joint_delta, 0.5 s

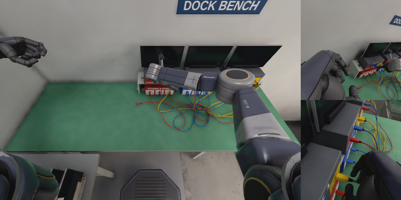R joints 7 78 -101 59 47 -95 161, 625 -131 942, 45 0 -89, -7 -100 -3, 7, tips 18 31 106, 18 62 108, 6 43 73, -10 40 65, -21 39 59. L joints 67 72 -35 62 107 -103 9, 479 386 1227, -16 -82 -56, -98 19 1, 12, tips 18 -28 107, 17 -66 108, 6 -43 74, -10 -40 66, -21 -39 59. Torso joints 643. Base. Head 0 54. Camera 108 2 1495, 59 0 -81, 0 -100 0

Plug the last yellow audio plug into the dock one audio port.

R512508474533494508489498t499501500i500499500m500500500r500500501l500500500 Lt500500501i500500500m500500500r500500500l500500499 B500500500 E499499
